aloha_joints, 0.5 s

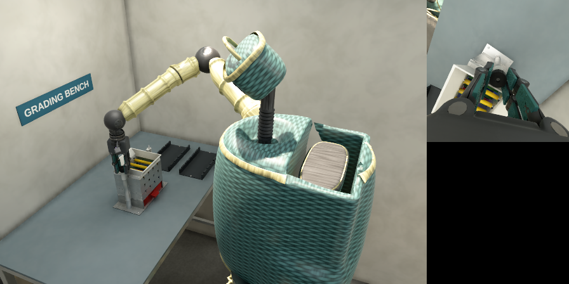R joints 118 34 55 107 108 67 -48, 715 -107 228, 0 0 -100, 94 34 0, 29. Torso joints 701. Base. Camera -201 869 1084, 38 -78 -50, -90 -43 -1
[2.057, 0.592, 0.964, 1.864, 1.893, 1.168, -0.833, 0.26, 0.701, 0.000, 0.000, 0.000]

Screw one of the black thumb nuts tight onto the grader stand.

[2.142, 0.534, 0.845, 1.863, 1.975, 1.086, 0.186, 0.21, 0.701, 0.000, 0.000, -0.001]
